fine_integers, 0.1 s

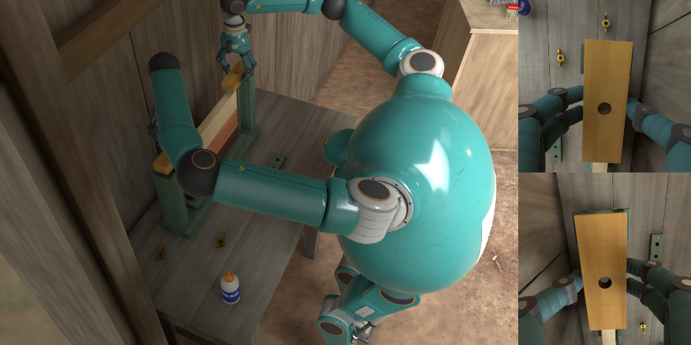R 546 -198 284, 0 1 -100, -100 1 0, 34, tips 0 -26 145, 12 25 146, -12 25 146. L 548 156 286, -2 14 -99, 100 1 -2, 34, tips 0 26 145, 12 -25 146, -12 -25 146. Base. Camera -11 824 1162, 28 -60 -75, -91 -42 0
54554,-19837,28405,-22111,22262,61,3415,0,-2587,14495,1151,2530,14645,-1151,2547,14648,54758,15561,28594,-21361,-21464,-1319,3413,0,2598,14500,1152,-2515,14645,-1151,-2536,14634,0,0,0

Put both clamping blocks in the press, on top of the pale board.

54554,-19837,27905,-22111,22261,62,1945,0,-422,13702,1152,758,14066,-1151,863,14150,54758,15560,28094,-21369,-21469,-1316,1947,0,439,13720,1152,-743,14064,-1152,-853,14136,0,1,0
